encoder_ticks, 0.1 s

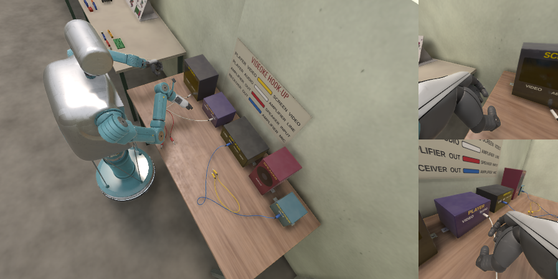R joints 39 -3 -50 94 -27 -110 119, 535 -49 101, 51 17 -85, 31 -95 0, 15, tips 17 25 106, 17 68 108, 6 44 74. L joints 20 59 -33 128 11 -65 115, 501 275 116, 45 -45 -77, -71 -71 0, 15, tips 17 -26 107, 17 -68 108, 6 -43 74. Torso joints 290. Base. Camera 80 -802 1196, 35 37 -86, 85 -51 13
2494,2012,1476,3120,1737,800,3407,15,17,25,106,17,68,108,6,44,74,2271,2715,1677,3501,2170,1306,3358,15,17,-26,107,17,-68,108,6,-43,74,290,0,0,2048

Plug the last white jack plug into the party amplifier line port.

2494,2013,1477,3121,1738,801,3407,15,17,26,107,17,68,108,6,44,74,2272,2713,1677,3501,2169,1305,3357,15,17,-26,107,17,-68,108,7,-44,74,290,0,52,2048
